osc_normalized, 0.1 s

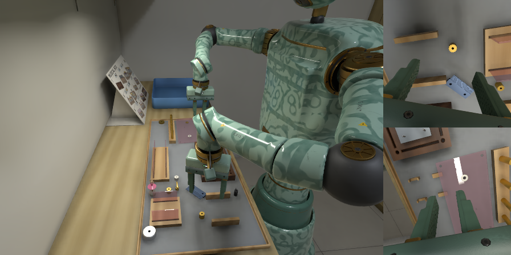R 382 -175 134, 0 1 -100, 100 -1 0, 27. L 420 247 102, -2 1 -100, 93 -37 -2, 76. Base. Camera 528 703 570, -11 -86 -49, -99 11 3

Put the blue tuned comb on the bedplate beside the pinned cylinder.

[0.015, -0.148, 0.007, 0.000, 0.000, 0.000, 0.52, 0.034, -0.122, -0.051, -0.005, 0.004, -0.165, -0.38, 0.000, 0.000, 0.000]
